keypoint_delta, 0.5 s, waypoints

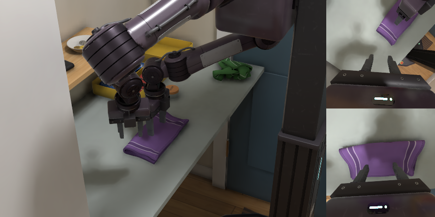R -53 945 1320, 0 100 0, 48 0 88, 70. L -120 832 1130, -2 97 26, 99 0 11, 42. Base. Camera 995, -2 55 83, 100 3 0

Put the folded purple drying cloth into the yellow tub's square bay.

R501534501499501500499501500 L500500500 B500500500
